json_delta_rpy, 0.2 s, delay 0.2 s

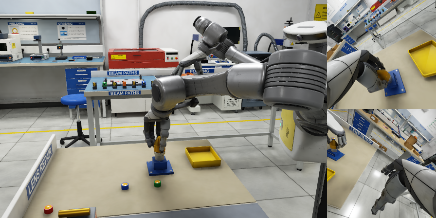R 508 -82 1044, 0 0 -100, 97 24 0, 104, tips 9 -10 133, 25 112 135, 7 113 135, -11 113 131. L 569 251 907, -1 1 -100, -55 84 1, 29, tips 15 -29 134, 26 -75 136, 7 -75 135, -11 -69 131. Camera 395 1100 1282, 18 -94 -28, -98 -19 0

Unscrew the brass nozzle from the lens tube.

{"right": {"position": {"x": 0.4, "y": 0.2, "z": -0.2}}, "left": {"position": {"x": -0.4, "y": -0.6, "z": 0.0}, "rotation": {"roll": 0.0, "pitch": 0.0, "yaw": 19.1}, "grip": 0.14}}
